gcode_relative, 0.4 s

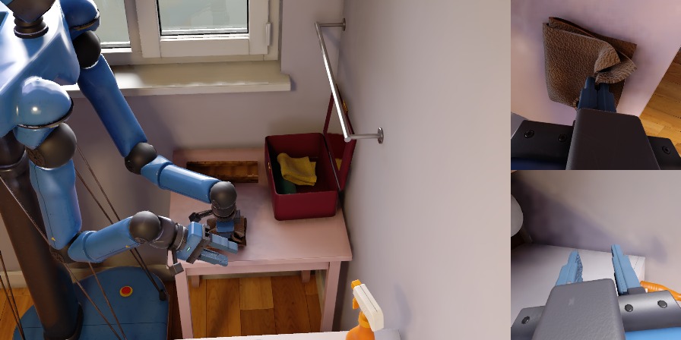R 477 -316 251, 87 1 -49, 49 0 87, 42. L 468 -45 41, 0 27 -96, 3 -96 -27, 5. Base. Camera 495 -1392 1468, 4 75 -66, 100 -5 0

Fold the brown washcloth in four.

T2 G91 G1 X0.2 Y-0.2 Z-2.6 A0.9 B0.7 C-0.1 S0.0
